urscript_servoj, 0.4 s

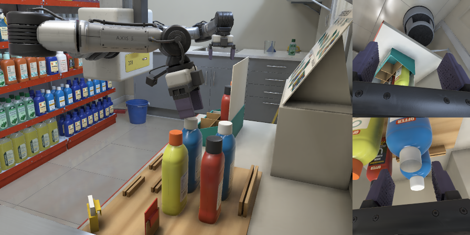R joints 123 77 -123 113 87 -73 35, 480 -436 232, 29 0 -96, -1 100 0, 60. L joints 86 71 -70 131 100 -103 -4, 370 320 268, 0 0 -100, 91 42 0, 94. Torso joints 364. Camera 716 -1134 461, -35 88 -32, 93 37 2
servoj([2.1547, 1.3393, -2.1415, 1.9737, 1.5153, -1.2759, 0.6172]) # right
rq_move(92) # right
servoj([1.5048, 1.2469, -1.2262, 2.2877, 1.7438, -1.7968, -0.0764]) # left
rq_move(0) # left
set_torso([0.364])

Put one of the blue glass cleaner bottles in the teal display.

servoj([2.0773, 1.3406, -2.1607, 1.9812, 1.4550, -1.1967, 0.6422]) # right
